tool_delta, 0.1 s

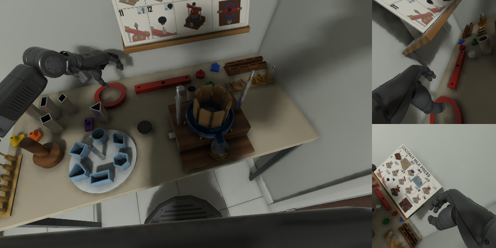R 289 64 537, -17 97 20, -62 -26 74, 12, tips 14 33 124, 24 60 126, 6 61 125, -10 40 66, -21 39 60. L -273 474 493, 13 97 22, -50 25 -83, 70, tips 15 -4 124, 23 -89 125, 6 -89 125, -10 -41 65, -22 -39 59. Base. Head -4 57. Camera 624, 0 86 51, 100 0 0

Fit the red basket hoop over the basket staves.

R500500501t500500500m500500500l500500500 L500501501500500500499t500499500i500500500m500500500r500500499l500500500 B500500500
